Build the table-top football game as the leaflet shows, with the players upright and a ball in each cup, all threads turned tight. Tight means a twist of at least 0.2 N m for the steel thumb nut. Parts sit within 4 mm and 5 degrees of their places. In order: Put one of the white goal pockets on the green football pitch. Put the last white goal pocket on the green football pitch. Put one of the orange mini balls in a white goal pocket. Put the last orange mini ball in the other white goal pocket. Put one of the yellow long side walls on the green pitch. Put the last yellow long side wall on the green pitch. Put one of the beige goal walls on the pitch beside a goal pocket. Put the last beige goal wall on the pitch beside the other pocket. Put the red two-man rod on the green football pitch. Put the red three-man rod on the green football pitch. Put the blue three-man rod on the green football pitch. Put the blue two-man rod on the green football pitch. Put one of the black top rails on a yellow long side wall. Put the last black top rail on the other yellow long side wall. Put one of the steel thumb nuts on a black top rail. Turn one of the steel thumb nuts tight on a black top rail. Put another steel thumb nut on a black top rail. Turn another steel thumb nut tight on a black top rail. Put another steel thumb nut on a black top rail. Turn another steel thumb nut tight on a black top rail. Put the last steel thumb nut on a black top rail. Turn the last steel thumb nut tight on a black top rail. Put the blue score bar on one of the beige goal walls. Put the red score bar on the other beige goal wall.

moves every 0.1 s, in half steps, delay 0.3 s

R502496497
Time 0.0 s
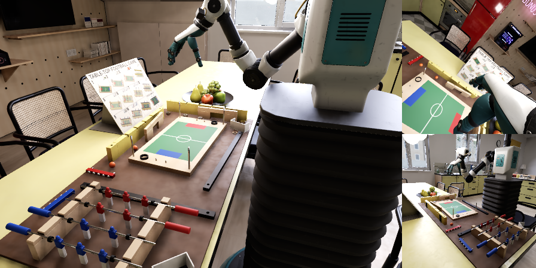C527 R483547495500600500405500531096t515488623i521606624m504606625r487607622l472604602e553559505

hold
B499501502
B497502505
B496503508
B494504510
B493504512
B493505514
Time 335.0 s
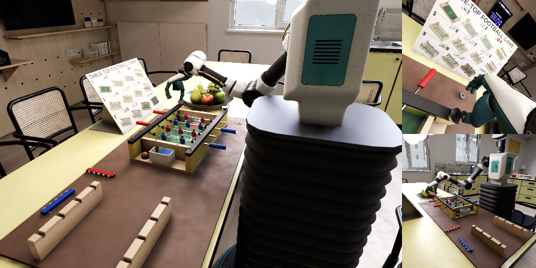C527 R466602559495600503412495547049t511518624i524582626m507582625r490540566l478539560e555581508

Rt503501500
R501496498t501504501
hold
R502496497500496500500t499506500i500497500m500497500
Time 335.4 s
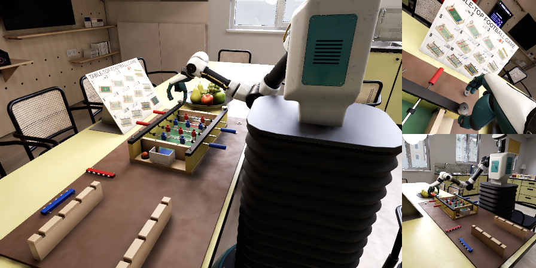C527 R469602554496600503412495547059t514507624i524582626m507582625r490540566l478539560e558583505

R505496491501468498500t500505500r500500499l500500499
R507496488499436497500t500510499i500495500m499495499r500500497l501500497
R509496489499408497500t500515498i499494499m499494498
R510496490499394497500t500513498r500500497l501501497
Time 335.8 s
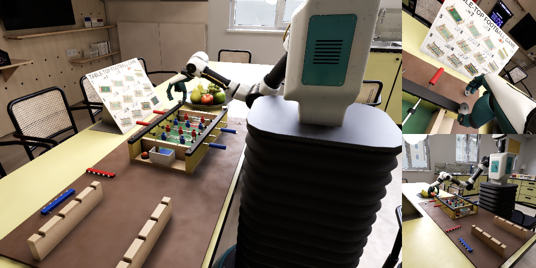C527 R469602554496600502412495547057t516510625i524582626m507582625r490540566l478539560e558583505

R511496492499388497500t500510498i500496499m500497499r500500497l501501497
R509496496499386497500t500507499i500499500r500500497
R505496498501396498500t499504499r500500497l500500498
R505496498500408500500t499502500r500500497l500500498
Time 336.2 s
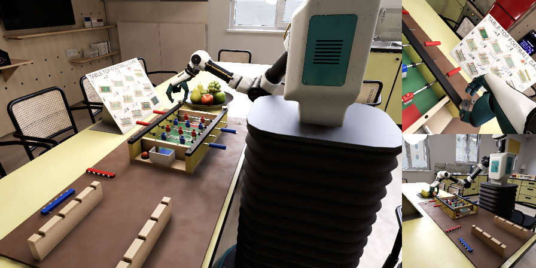C527 R471603552498600500400498492038t516521624i523575625m506575624r490540563l479539557e561577516

R505496496500440500500l500500498
R503494495500474500500t500511498i500491499m500491499r500501497l500501498
Ri500490499
Rt500511498i500491499m500492500l500501499
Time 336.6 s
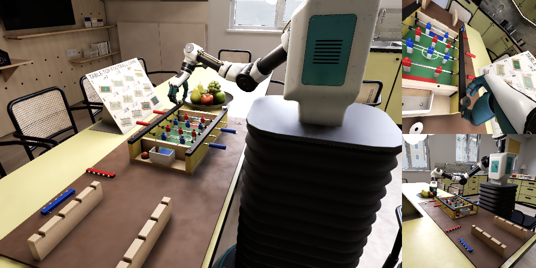C527 R472603552500600500430500428032t516527623i523574625m506574623r490540560l479540554e548566522

R499496497500500500500t501512497i500494499m500494500r500501499l500501499
R497496496500502500500t501512497i500495499m500494499
R497496496500522500500t501513497i499494499m500494499r500501499
R499496497500548500500t501514496r499501499
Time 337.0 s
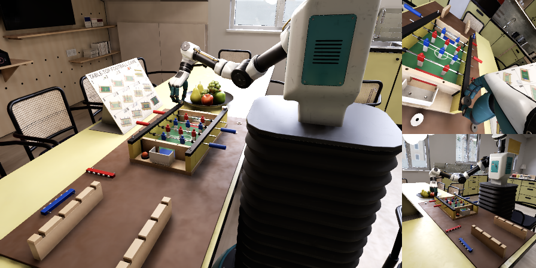C527 R473603552500600500439500421019t515530623i523565624m506565623r490541557l478541552e545563522

R500496496500574500500t501515496m500494499
R500496496502590501500t501515496i499493499m500493498
R499496497502598501500r500501500
R499498497500600500500t502516495
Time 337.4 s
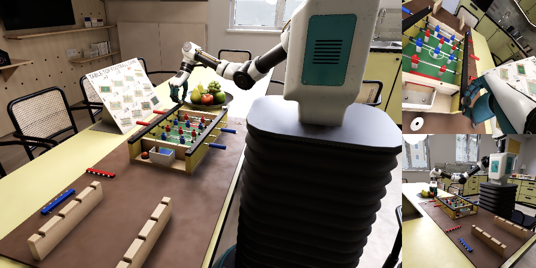C527 R473603552500600500428500430018t516530623i523563624m506563624r490542556l478541551e549566522

R499498497499598502500
R499498497502598501500
R499498497502598501500
R499498497501600498500
